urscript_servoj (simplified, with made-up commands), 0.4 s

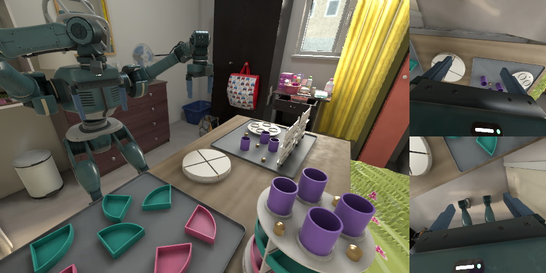R joints 126 21 -106 73 -58 98 -130, 497 -110 1050, 0 0 -100, 0 -100 0, 110. L joints 130 41 -115 75 -63 100 -150, 507 288 1040, 0 0 -100, 0 100 0, 110. Torso joints 259. Base. Camera 1083 -281 1240, -62 64 -46, 72 70 2
right: servoj([2.2007, 0.3700, -1.8462, 1.2754, -1.0058, 1.7162, -2.2765])
right: rq_move(0)
left: servoj([2.2701, 0.7178, -2.0121, 1.3130, -1.0910, 1.7494, -2.6185])
left: rq_move(0)
set_torso([0.259])
set_base([0.000, 0.000, 0.0000])

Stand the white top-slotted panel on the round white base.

left: servoj([2.2706, 0.7189, -2.0120, 1.3143, -1.0911, 1.7490, -2.6182])
set_base([0.023, 0.065, -0.1062])
